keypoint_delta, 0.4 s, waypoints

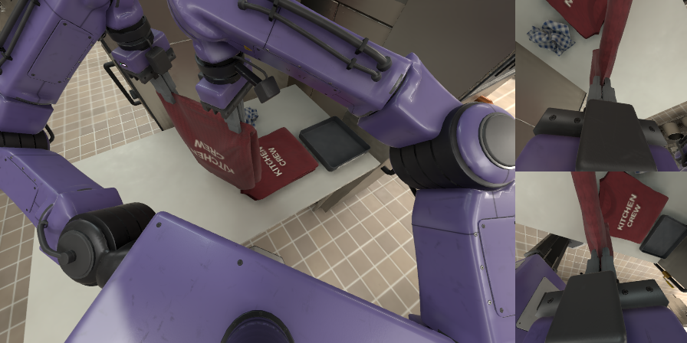R -46 275 280, 5 99 9, 49 -11 86, 7. L -216 275 378, 5 99 9, -49 10 -86, 6. Base. Head 22 60. Camera 678, 0 87 50, 100 0 0

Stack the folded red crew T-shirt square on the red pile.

R487500487501499505502500493 L505500513502499503503500491 B500500500
